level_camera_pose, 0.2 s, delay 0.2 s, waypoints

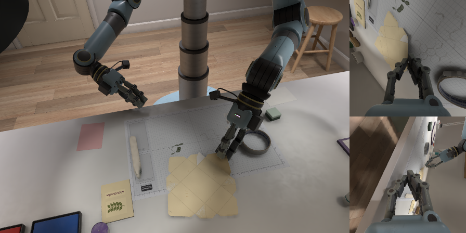R -129 545 575, 79 44 -42, 39 -90 -21, 0. L 107 545 369, -40 82 -41, 58 57 59, 0. Camera 580, -3 73 68, 100 4 0
R468636394579544458539410479000 L527636342460582459558557559000

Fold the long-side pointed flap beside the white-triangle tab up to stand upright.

L523637352462583460558556559000
